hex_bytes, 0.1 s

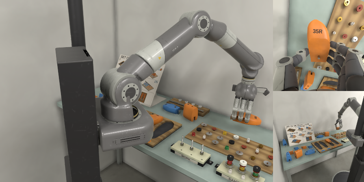R 551 582 1103, 1 100 1, -46 1 -89, 60, tips 0 -42 175, 30 42 178, 0 42 178, -30 40 177. Base. Camera 709, 0 38 92, 100 -1 0

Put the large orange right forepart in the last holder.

6B185E7D08097F76DFB44800800800800800800800800800800800800800800800
